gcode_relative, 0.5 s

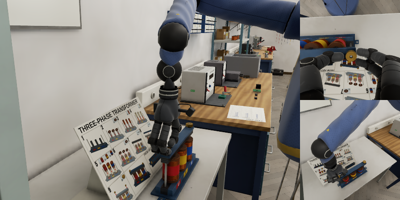R 478 213 166, 0 0 -100, -9 100 0, 30, tips 0 -27 158, 15 25 161, -15 26 161. Base. Camera 64 910 551, 55 -79 -26, -82 -57 1

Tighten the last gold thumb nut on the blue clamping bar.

G91 G1 X2.2 Y0.3 Z0.4 A0.1 B-0.1 C52.4 S30.3
M100 (thumb) 0.0 0.0 0.9
M100 (index) 0.0 0.6 -0.8
